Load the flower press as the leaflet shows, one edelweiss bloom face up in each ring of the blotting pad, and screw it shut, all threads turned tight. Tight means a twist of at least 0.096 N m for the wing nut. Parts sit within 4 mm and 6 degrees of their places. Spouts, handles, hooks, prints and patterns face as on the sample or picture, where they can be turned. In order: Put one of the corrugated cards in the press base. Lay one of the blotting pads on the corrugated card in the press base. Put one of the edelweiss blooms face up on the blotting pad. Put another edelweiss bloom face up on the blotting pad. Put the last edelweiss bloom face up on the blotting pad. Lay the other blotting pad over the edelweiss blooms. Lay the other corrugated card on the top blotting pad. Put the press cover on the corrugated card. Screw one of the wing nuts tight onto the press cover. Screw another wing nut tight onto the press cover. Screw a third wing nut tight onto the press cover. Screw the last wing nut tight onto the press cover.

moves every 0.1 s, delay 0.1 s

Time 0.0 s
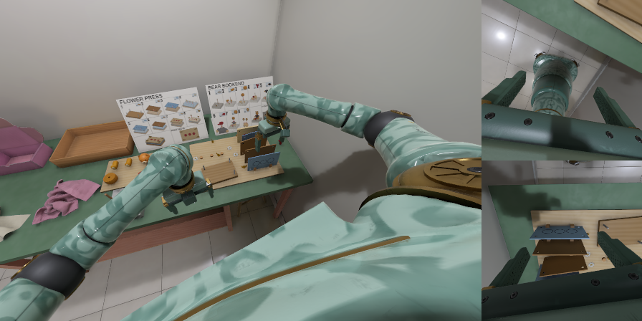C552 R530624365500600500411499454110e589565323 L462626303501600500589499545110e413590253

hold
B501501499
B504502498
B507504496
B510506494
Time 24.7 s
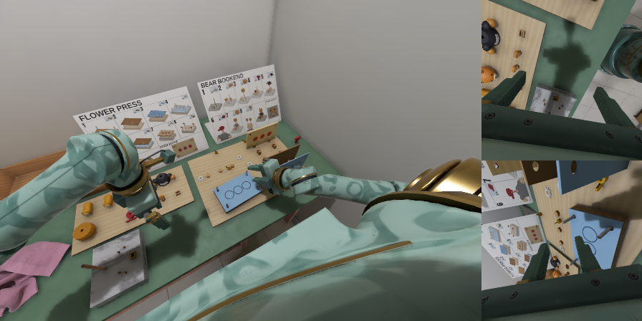C552 R510628336447568550542572445042e607583290 L443604290500600501554500416110e388570246

R499508526482506485500 L496500498
R499510525482506485500 L499500499
R499512525483506484500
R499514525483506484500
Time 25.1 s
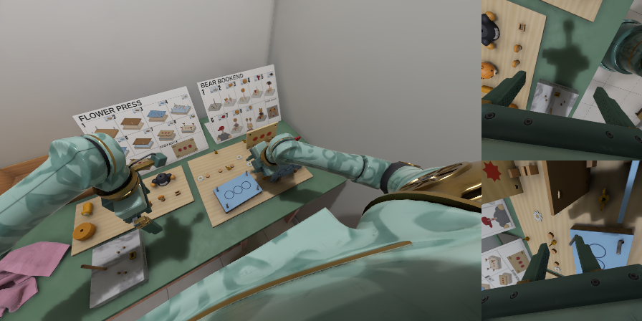C552 R510633348468589532550544426042e592586305 L441604289500600500554500416110e387569245

R499516524483507485500
R499521523483507486500
R499524521484506486500
R499524514488505490500
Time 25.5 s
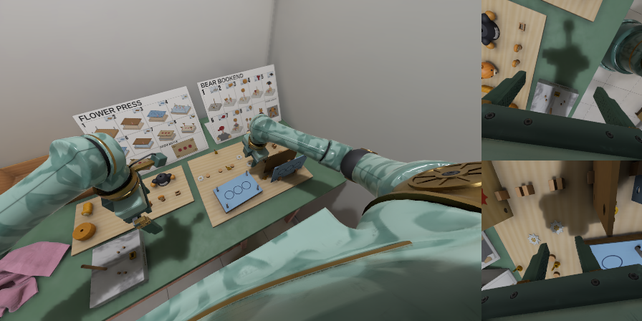C552 R509641358492599508549511414042e572587316 L441604289500600500554500416110e387569245

R500520507494503494500
R501512502
R501504500
hold
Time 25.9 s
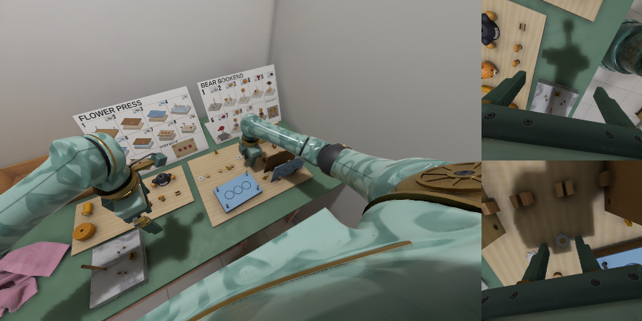C552 R509648361500600500546500411042e566587317 L441604289500600500554500416110e387569245

hold
hold
hold
R501500500
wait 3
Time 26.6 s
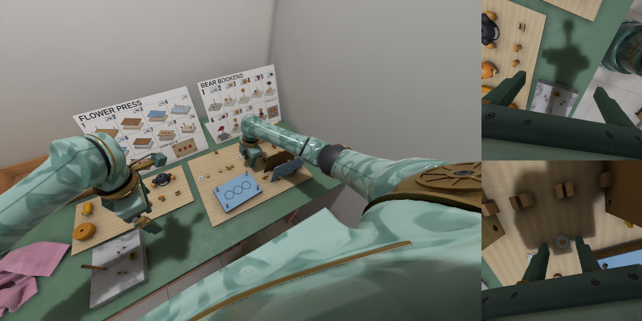C552 R509649362500600500546500411042e566587317 L441604289501600500554500416110e387569245

R500501499500500500494
R501503499
R501505499
R500505500
R500505499
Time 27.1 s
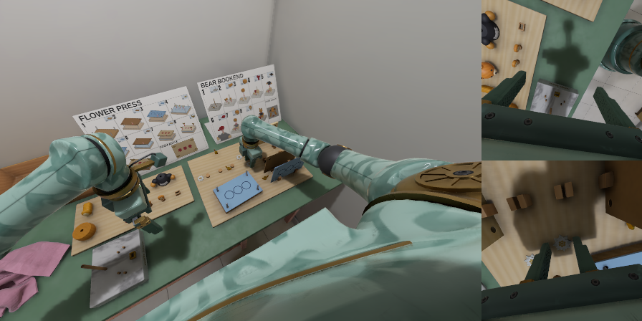C552 R509650361500600500546500411036e566588317 L441604289501600500554500416110e387569245

R500504499500501500500
R500505499
R500500500500500500500
hold
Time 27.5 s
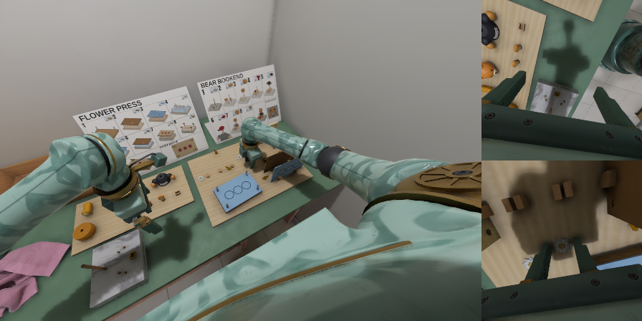C552 R509652362500600500546500411036e566588317 L441604289500600500554500416110e387569245

hold
hold
hold
hold
R500500500500500500506
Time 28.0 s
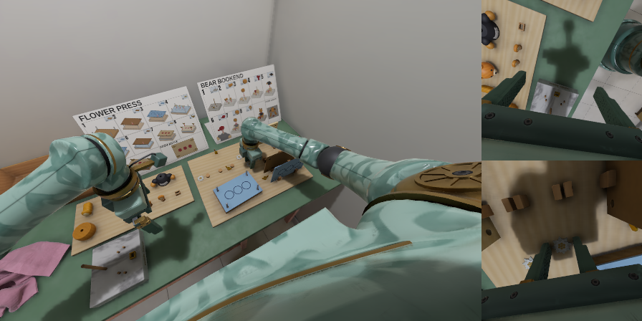C552 R509652361500600500546500411036e566588316 L441604289501600500554500416110e387569245

hold
R500499500500500500485
hold
hold
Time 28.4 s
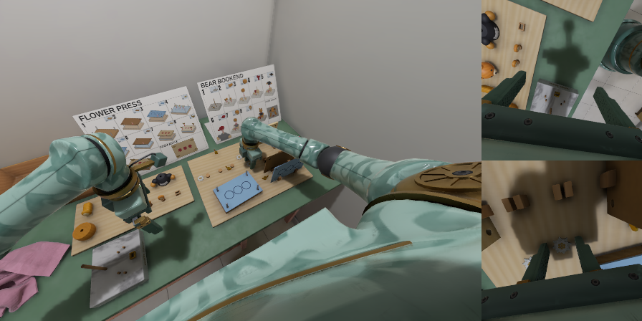C552 R509651361500600500546500411028e566588316 L441604289501600500554500416110e387569245

R500499500500500500497
hold
R500500499500500500490
R500499499500500500490
R500490500500499500500
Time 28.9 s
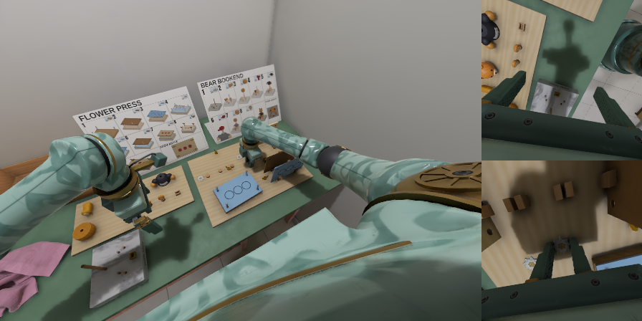C552 R509651361500600500546500411027e566588316 L441604289501600500554500416110e387569245

R500483500500497500500
R500488499
hold
hold
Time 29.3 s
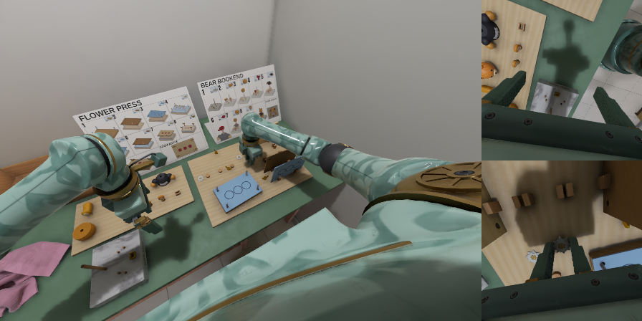C552 R509647361500600500548500412027e567587317 L441604289501600500554500416110e387569245

R500490500500498500500
R500479498500497500500
R499471491500495500500
R498468483500492500500
